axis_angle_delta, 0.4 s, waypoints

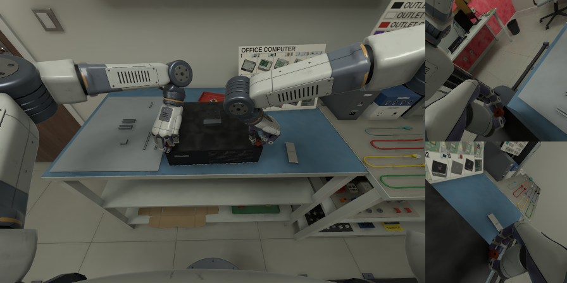R 491 -149 108, 0 1 -100, 27 -96 -1, 11, tips 15 33 124, 24 59 124, 5 60 125, -10 43 56, -22 42 50. L 472 154 107, 0 -2 -100, 95 -33 1, 11, tips 15 -32 125, 23 -59 125, 6 -59 125, -10 -43 56, -22 -42 51. Base. Head 1 48. Camera 129 2 505, 67 1 -74, 1 -100 0

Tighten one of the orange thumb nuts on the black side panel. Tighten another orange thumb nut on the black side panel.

right position: 0.0 -0.1 0.3; rotation: -0.01 0.00 1.00 30.1; gripper: 2.2; thumb: 0.0 -0.6 0.0; index: 0.0 0.5 0.0; middle: 0.0 0.5 0.0; ring: 0.0 0.0 0.0; little: 0.1 0.0 0.0
left position: -0.1 0.0 0.2; rotation: 0.03 0.01 1.00 30.4; gripper: 2.4; thumb: 0.0 0.6 0.0; index: 0.0 -0.8 0.0; middle: -0.1 -0.7 0.0; ring: 0.0 0.1 0.3; little: 0.0 0.1 0.2
base: 0.0 0.0 0.0
